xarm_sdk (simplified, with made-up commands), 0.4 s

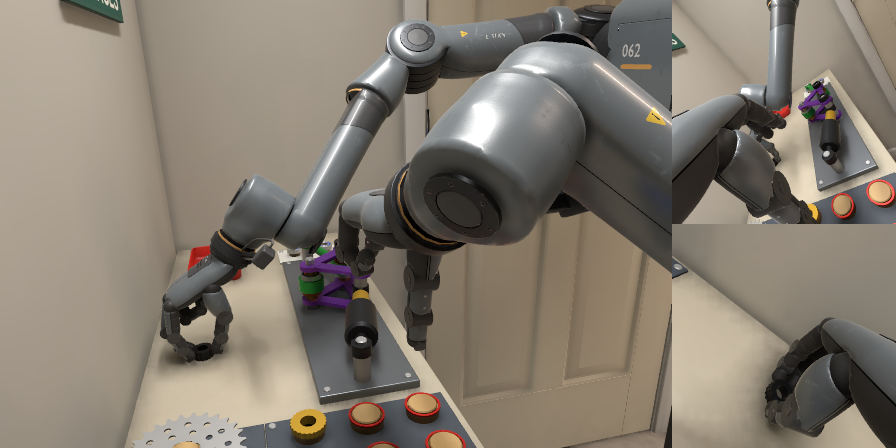R 741 -58 16, 0 0 -100, 100 9 0, 20, tips 16 25 123, 25 62 125, 6 62 124, -14 43 56. L 516 165 190, 9 -33 -94, -25 91 -34, 96, tips 17 13 122, 29 -106 123, 6 -107 125, -13 -40 67. Base. Camera 602 583 395, -9 -95 -31, -99 12 -5
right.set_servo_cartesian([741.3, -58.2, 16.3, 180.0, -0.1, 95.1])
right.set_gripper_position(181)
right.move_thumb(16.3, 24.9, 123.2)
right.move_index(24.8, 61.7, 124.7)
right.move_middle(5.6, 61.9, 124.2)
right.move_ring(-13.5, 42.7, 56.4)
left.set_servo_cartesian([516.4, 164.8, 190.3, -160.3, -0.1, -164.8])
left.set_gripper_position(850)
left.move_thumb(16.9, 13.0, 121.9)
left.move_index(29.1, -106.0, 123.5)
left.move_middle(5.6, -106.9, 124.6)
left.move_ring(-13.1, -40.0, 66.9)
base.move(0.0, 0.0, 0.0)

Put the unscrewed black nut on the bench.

right.set_servo_cartesian([741.2, -59.1, 18.2, 180.0, -0.1, 95.1])
right.set_gripper_position(172)
right.move_thumb(16.3, 23.8, 123.2)
right.move_index(24.8, 62.8, 124.8)
right.move_middle(5.6, 63.0, 124.3)
right.move_ring(-13.4, 42.7, 56.3)
left.set_servo_cartesian([516.5, 165.0, 190.0, -160.3, -0.2, -164.8])
left.move_thumb(16.9, 12.7, 121.9)
left.move_ring(-12.9, -39.7, 67.0)
